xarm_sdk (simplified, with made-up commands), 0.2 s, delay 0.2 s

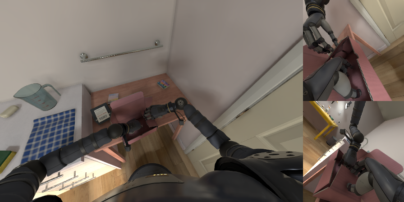R 434 -57 103, 18 48 -86, -16 87 46, 33, tips 15 23 125, 21 70 125, 4 71 125, -12 69 122, -28 71 109. L 412 45 16, 23 9 -97, -39 92 -1, 46, tips 11 -5 124, 13 -89 125, 6 -44 72, -10 -41 64, -21 -39 59. Base. Head -10 52. Camera 120 -15 691, 61 -11 -79, -17 -98 0
right.set_servo_cartesian([433.6, -56.7, 103.1, 152.0, 13.4, -176.5])
right.set_gripper_position(288)
right.move_thumb(14.6, 22.8, 124.6)
right.move_index(20.9, 70.1, 125.5)
right.move_middle(4.0, 70.5, 125.0)
right.move_ring(-12.3, 68.7, 121.7)
right.move_little(-27.7, 71.4, 109.5)
left.set_servo_cartesian([411.9, 45.1, 16.0, -179.7, 14.4, -157.2])
left.set_gripper_position(409)
left.move_thumb(10.7, -5.2, 124.0)
left.move_index(12.8, -89.1, 124.9)
left.move_middle(6.3, -43.7, 72.4)
left.move_ring(-9.6, -40.7, 64.3)
left.move_little(-21.2, -39.3, 58.7)
base.move(0.0, 0.0, 0.0)
head.move(-10.1, 51.9)

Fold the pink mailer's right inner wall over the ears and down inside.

right.set_servo_cartesian([434.8, -53.8, 96.6, 156.4, 13.7, -175.4])
right.set_gripper_position(27)
right.move_thumb(15.8, 36.0, 121.4)
right.move_index(20.9, 62.1, 123.8)
right.move_middle(4.1, 65.1, 124.2)
right.move_ring(-12.3, 64.8, 121.7)
right.move_little(-27.7, 67.0, 109.4)
left.set_servo_cartesian([411.8, 52.2, -1.2, -179.8, 13.7, -157.3])
left.set_gripper_position(395)
left.move_thumb(14.8, -6.2, 124.4)
left.move_index(14.9, -87.4, 125.7)
left.move_middle(6.3, -43.7, 72.5)
left.move_ring(-9.7, -40.7, 63.7)
left.move_little(-21.0, -39.3, 58.8)
